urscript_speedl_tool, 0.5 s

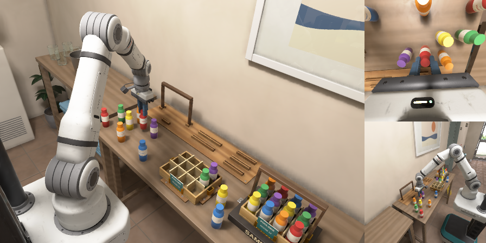R -146 684 1024, 0 100 1, -70 0 72, 23. Base. Camera 793, 3 58 81, 100 -6 0

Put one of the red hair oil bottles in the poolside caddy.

speedl(in_tool([0.017, -0.078, -0.183, 0.00, 0.00, 0.00]), a=5)
rq_move(214)
set_base([0.000, 0.000, 0.000])
